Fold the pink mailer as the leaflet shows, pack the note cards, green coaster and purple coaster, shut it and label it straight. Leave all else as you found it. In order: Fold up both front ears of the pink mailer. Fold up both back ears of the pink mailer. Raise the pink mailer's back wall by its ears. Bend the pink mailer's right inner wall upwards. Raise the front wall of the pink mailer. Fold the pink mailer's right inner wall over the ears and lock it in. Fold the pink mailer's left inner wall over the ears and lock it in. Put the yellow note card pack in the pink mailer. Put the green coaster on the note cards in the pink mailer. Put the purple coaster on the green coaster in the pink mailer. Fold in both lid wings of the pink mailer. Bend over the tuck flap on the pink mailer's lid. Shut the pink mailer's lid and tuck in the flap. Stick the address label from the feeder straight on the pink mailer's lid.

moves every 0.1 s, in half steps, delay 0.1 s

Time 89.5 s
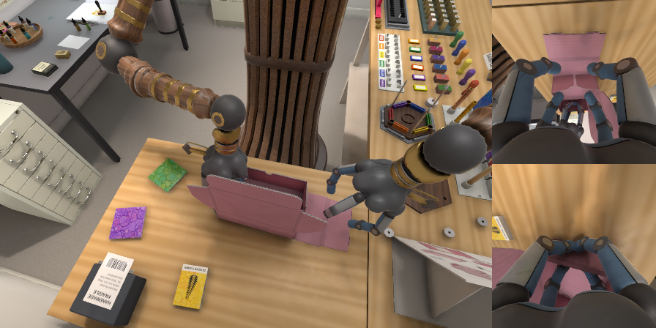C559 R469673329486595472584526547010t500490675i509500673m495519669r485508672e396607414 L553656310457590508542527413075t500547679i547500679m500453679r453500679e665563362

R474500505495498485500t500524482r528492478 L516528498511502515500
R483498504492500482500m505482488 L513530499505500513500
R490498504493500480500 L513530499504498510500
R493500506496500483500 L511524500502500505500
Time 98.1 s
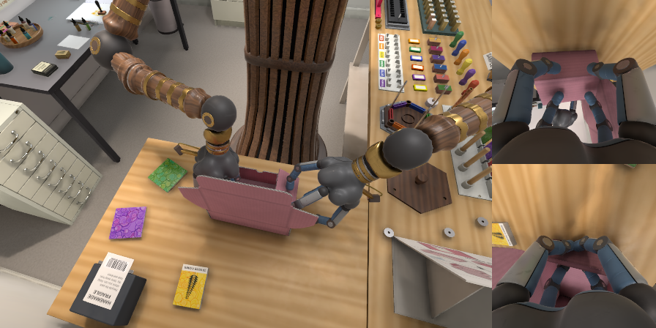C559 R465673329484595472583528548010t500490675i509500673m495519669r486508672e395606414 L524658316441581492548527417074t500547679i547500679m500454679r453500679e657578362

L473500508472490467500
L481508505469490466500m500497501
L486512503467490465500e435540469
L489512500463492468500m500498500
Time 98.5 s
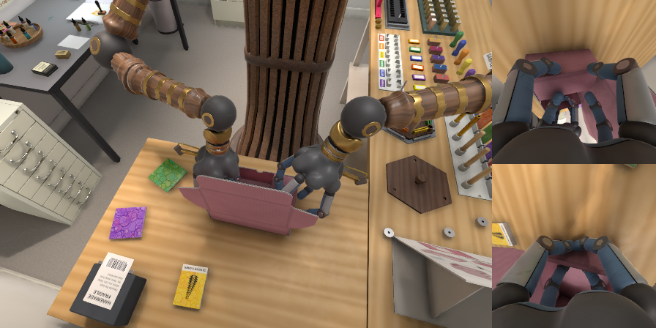C559 R465673329484595472583528548010t500490675i509500673m495519669r486508672e395606414 L519659317463588471556497418075t500547679i547500679m500453679r453500679e645584354

L492514499463494470500
Rm507483490r530486475 L496516498467494474500
L501520498474496479500
Ri467501473 L505526498487498484500
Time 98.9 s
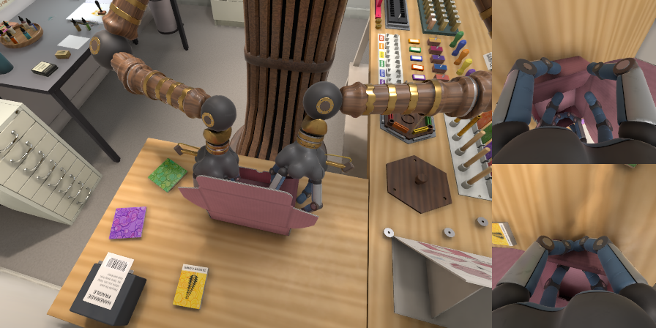C559 R465673329484595472583528548010t500490675i509500673m495519669r486508672e395606414 L518661315481584449556467424076t500547679i547500679m499452679r453500679e633589349

L510530497498498488500
L514532497507498492500m502500501
L516528498513500495500m503500501
L514520497512500496500m504500501
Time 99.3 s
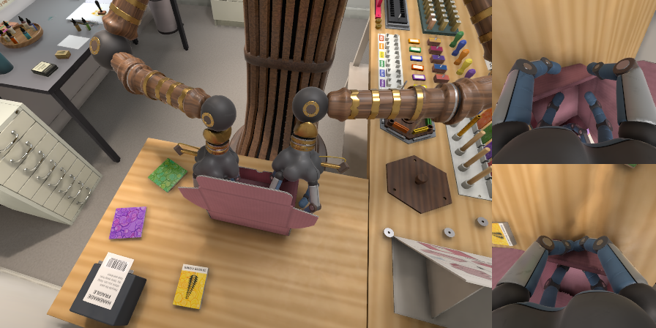C559 R465673329484595472583528548010t500490675i509500673m495519669r486508672e395606414 L520667315487585449554463425075t500547679i547500679m498452679r453500679e632590349

L510512497510500497500
Lm505500500
Ri467502473m508484490
L501500503
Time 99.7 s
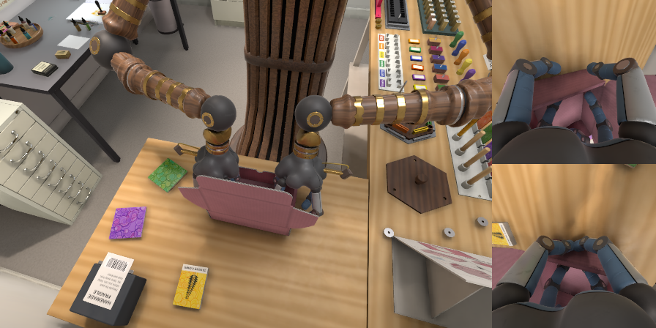C559 R465673329484595472583528548010t500490675i509500673m495519669r486508672e395606414 L522669314488588454554467423076t500547679i547500679m499452680r453500679e632589349

Rr530485475 Lm504500499
Lm504501499
Lt500497500i496500500m502501500r504500500
L501502503503500499500t500491500i490500500m501501500r510500500
L501504503505500498500t500488500i487500500r513500500
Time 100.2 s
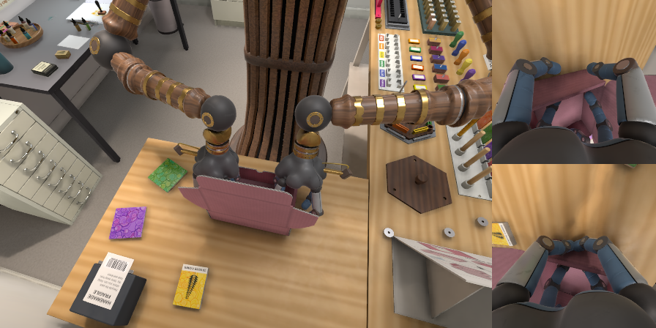C559 R465673329484595472583528548010t500490675i509500673m495519669r486508672e395606414 L522670314489588454554467423074t500545679i545500679m499452679r455500679e632589349

L500506504510502496500t500488500i487500500m501500500r513500500
L499508508513502495500t500488500i487500500r513500500
L498508510515500495500t500488500i487500500r506500500
L499508508514500497500t500488500i486500499r500500498
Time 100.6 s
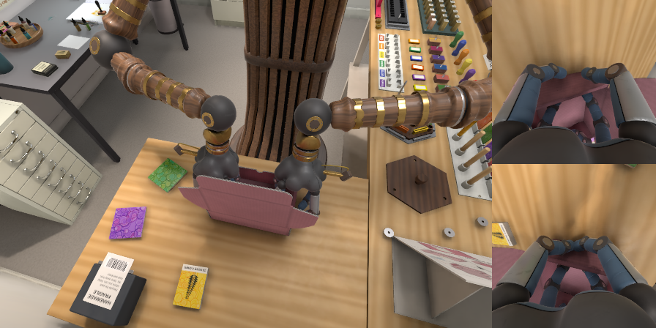C559 R465673329484595472583528548010t500490675i509500673m495519669r486508672e395606414 L522671316491592462553472420057t500529679i529500680m499452679r466500681e630588347

L500508506512500496500t500495499i496500498m500502499r507500497
L500506506510500497500t500495495i489500492m500515495r520500491
L500504504t500484488i475499482m500532487r538500481
Rr530484475 L501502503503500499500t500474481i462499470m500543476r548501468
